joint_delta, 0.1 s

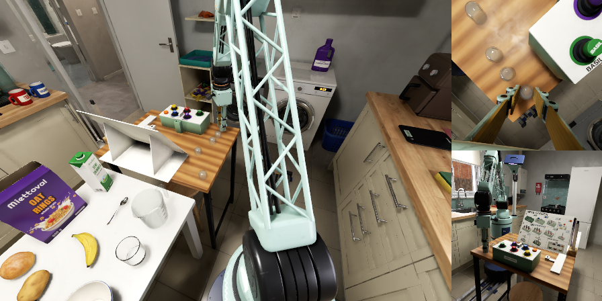R joints 34 42 99 0 39 -100, 687 -448 33, 0 0 -100, 91 -42 0, 39. Torso joints 85. Base. Camera 39 152 659, 52 -51 -69, -70 -71 0

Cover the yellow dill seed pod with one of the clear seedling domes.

R500496499500504500496 B500500500
